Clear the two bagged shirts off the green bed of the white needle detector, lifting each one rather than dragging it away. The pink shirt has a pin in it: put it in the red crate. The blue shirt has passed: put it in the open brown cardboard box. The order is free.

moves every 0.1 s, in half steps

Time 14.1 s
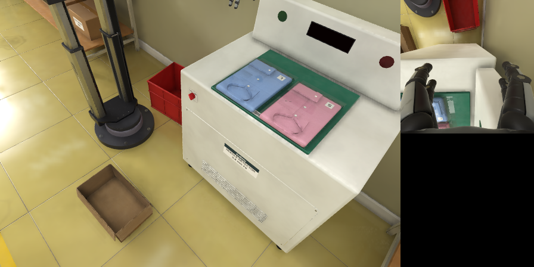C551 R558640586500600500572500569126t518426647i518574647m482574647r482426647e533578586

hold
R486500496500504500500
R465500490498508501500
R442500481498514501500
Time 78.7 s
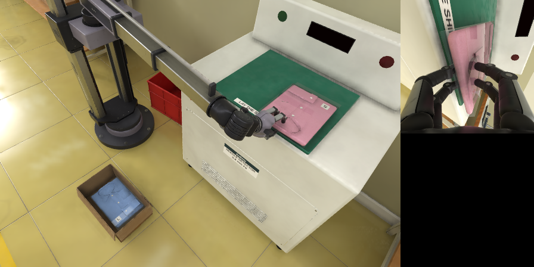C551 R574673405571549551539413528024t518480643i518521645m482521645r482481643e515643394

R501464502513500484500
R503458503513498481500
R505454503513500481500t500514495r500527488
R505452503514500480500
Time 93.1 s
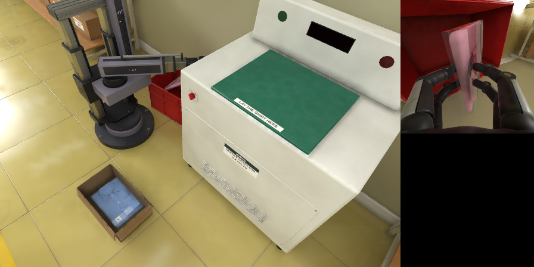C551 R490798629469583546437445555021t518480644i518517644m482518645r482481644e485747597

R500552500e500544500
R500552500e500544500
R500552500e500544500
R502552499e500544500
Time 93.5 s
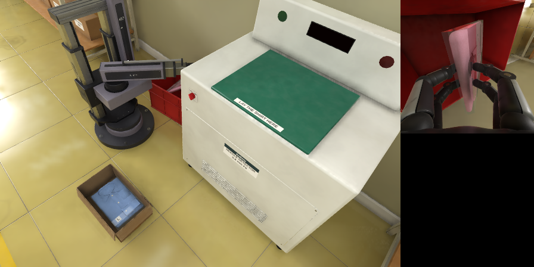C551 R490808629469583546437445555021t518480644i518517644m482518645r482481644e485757598

R502552499e502544499
R500550500e502544499
R500552500e500544500
R500552500e498544501
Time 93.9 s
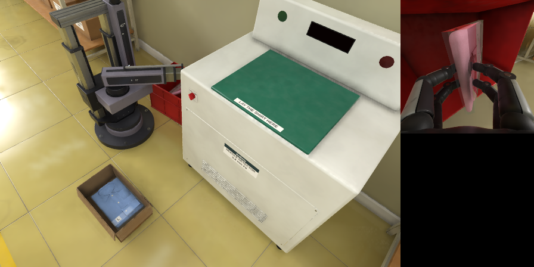C551 R490818629469583546437445555021t518480644i518517644m482518645r482481644e485767597

R500554500e500546500
R500550500e500544500
R500550500i499474487m499470482r499529487e500544500
R500550500e502544499
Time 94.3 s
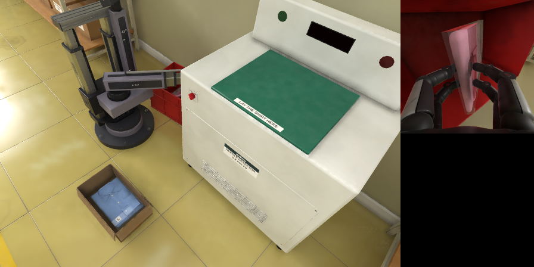C551 R490828629469583546437445555021t518480644i518517644m482518645r482481644e485777597

R500550500e500544500
R502550499e502544499
R502544499e502544496
R499538498e503544495
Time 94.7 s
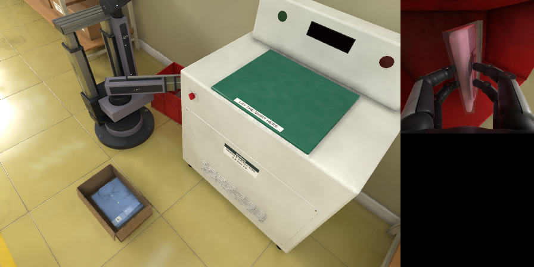C551 R490838629468582547437445554021t518480644i518517644m482518645r482481644e485787597

R499530498e502534496
R500518500e500520500
R500508500e500510500
R500502500
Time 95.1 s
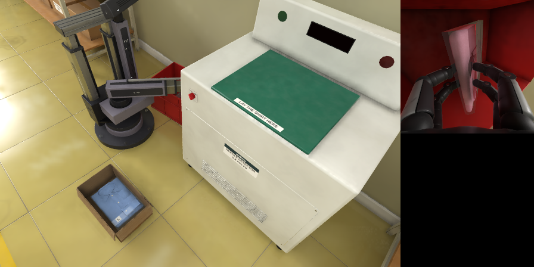C551 R490843629468582548437444554021t518480644i518517644m482518645r482481644e485793597

hold
hold
R504502499500500497500
R510504497499502496500
R512508495496502495500
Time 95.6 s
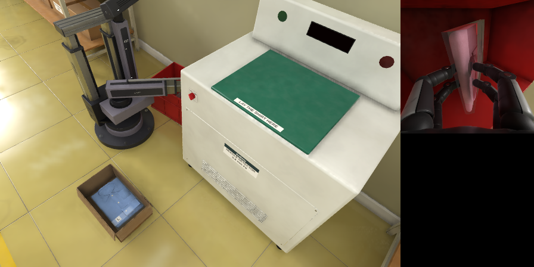C551 R491844629469582547437445554021t518480644i518517644m482518644r482481644e485793597

R510510494494502492500
R510512494494500490500
R509514492492500488500i499475488m499471483r499530486
R508514494492500488500t500516494i499475488m499472484r499531485
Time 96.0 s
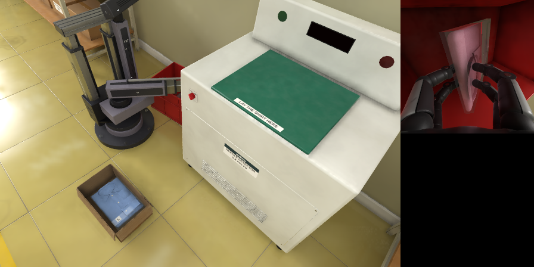C551 R494846627474586543434452557022t518479645i518517643m482517643r482479645e484793598

R506512495492500488500i499476489m499473485r499532484
R505510496494500490500
R503508497495500491500t500518493i499477490m499474486r499534483
hold
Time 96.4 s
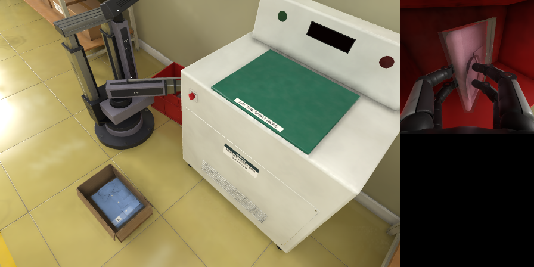C551 R494847626478589541432456559023t518478645i518517642m482516643r482479646e483793598

hold
R500506500
R500514500t500518492i499477491m499474487r499534482e490510506
R500532500e490526506
R498548501i499478491m499475487r499534482e488540508
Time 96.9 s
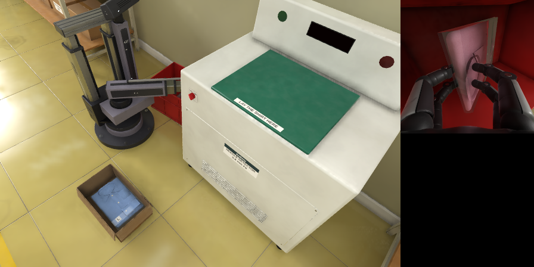C551 R495850626478589541432456559023t519478645i518517642m482516643r482479646e484795598

R498560501e485546510
R498562501t500519492i499478492m499476489r499534482e483544511
R500562500e483544511
R500556500t500523491i499479495m499478491r499535481e484544509
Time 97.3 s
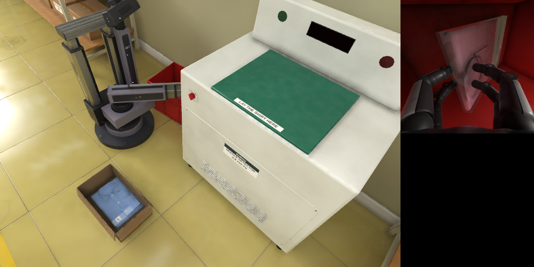C551 R494860626477588541433455559027t519474647i518517640m482515641r482476648e484805598

R500542500t500524490i499480496m499479492r499536480e484534506
hold
hold
Rt500524489i499481497m499480493r499536479
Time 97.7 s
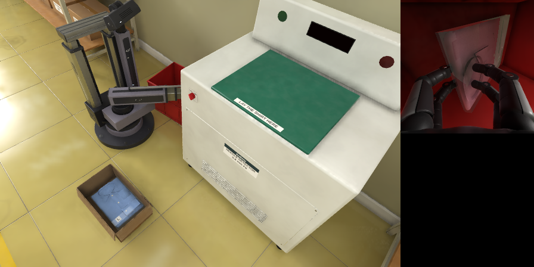C551 R494863626475587543434453558027t519474647i518517640m482515641r482476648e485810597

hold
Ri499482498m499481494r499537479
Rt500514495i499490499m500489497r499522490
R497512503492500488500t500501500i500498501m500499500r500502500
R494512505t500499500i500500501m500501500r500499500
